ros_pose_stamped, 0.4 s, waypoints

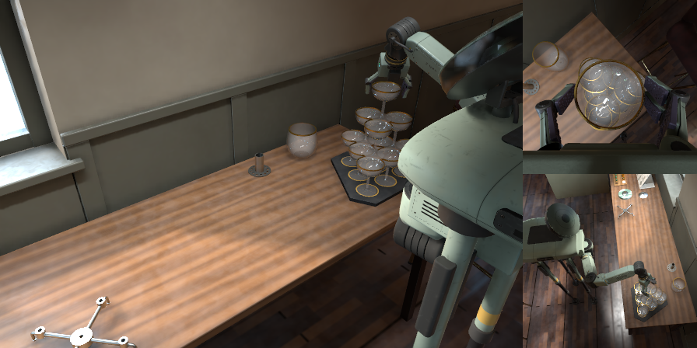R 705 -423 335, 35 -31 -89, -67 -75 0, 103. Base. Camera -139 703 900, 68 -50 -55, -60 -80 -1
pose: {position: {x: 0.7051, y: -0.4233, z: 0.3351}, orientation: {x: 0.907, y: -0.346, z: 0.224, w: 0.084}}
gripper: {position: 0.1033}
base: {forward: 0.0000, left: 0.0000, turn_left: 0.000}

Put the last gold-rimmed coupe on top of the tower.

pose: {position: {x: 0.7017, y: -0.4202, z: 0.3689}, orientation: {x: 0.907, y: -0.346, z: 0.224, w: 0.084}}
base: {forward: -0.0001, left: -0.0002, turn_left: 0.000}
